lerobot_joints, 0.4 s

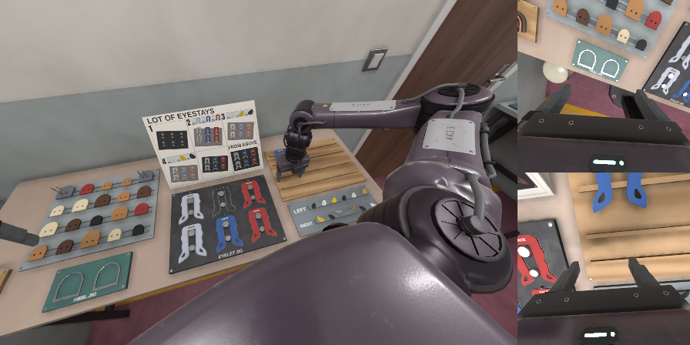R joints 97 73 -116 108 -71 -4 -40, 406 -363 58, 0 0 -100, -28 -96 0, 84. L joints -22 131 22 107 -71 33 129, 445 361 274, 0 0 -100, 0 -100 0, 110. Torso joints 799. Base. Head -31 53. Camera 118 -39 634, 51 -32 -80, -52 -85 0
{"right_j1.pos": 97.1, "right_j2.pos": 73.4, "right_j3.pos": -115.8, "right_j4.pos": 108.4, "right_j5.pos": -71.1, "right_j6.pos": -3.9, "right_j7.pos": -39.8, "right_grip.pos": 76, "left_j1.pos": -22.2, "left_j2.pos": 130.8, "left_j3.pos": 21.9, "left_j4.pos": 107.4, "left_j5.pos": -71.3, "left_j6.pos": 33.4, "left_j7.pos": 129.0, "left_grip.pos": 100, "t1.pos": 799.0, "forward.pos": 0.0, "left.pos": 0.0, "turn_left.pos": 0.0, "pan.pos": -31.4, "tilt.pos": 52.7}

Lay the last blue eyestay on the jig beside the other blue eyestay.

{"right_j1.pos": 98.7, "right_j2.pos": 65.1, "right_j3.pos": -119.3, "right_j4.pos": 87.4, "right_j5.pos": -68.8, "right_j6.pos": 4.6, "right_j7.pos": -51.3, "right_grip.pos": 76, "left_j1.pos": -22.3, "left_j2.pos": 130.9, "left_j3.pos": 22.0, "left_j4.pos": 107.3, "left_j5.pos": -71.3, "left_j6.pos": 33.5, "left_j7.pos": 128.9, "left_grip.pos": 100, "t1.pos": 798.2, "forward.pos": 0.0, "left.pos": -0.1, "turn_left.pos": 0.0, "pan.pos": -31.4, "tilt.pos": 52.7}
